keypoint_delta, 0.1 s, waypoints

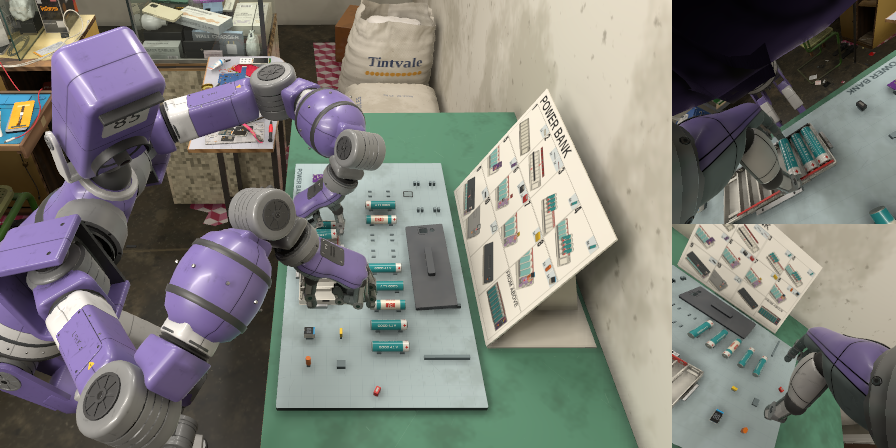R 2 749 632, 0 100 -1, 100 0 0, 51, tips 15 2 124, 15 92 126, 6 44 75, -10 41 66. L -39 863 908, 14 99 0, 99 -14 1, 41, tips 15 -8 125, 15 -83 125, 7 -45 63, -10 -43 55. Base. Camera 911, -1 68 73, 100 1 0

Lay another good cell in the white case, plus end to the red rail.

R500500499t500500501i500500500m500500500r500500500 L497501500484502499516498501t501485499i501514499m500501501r500501501 B500499500
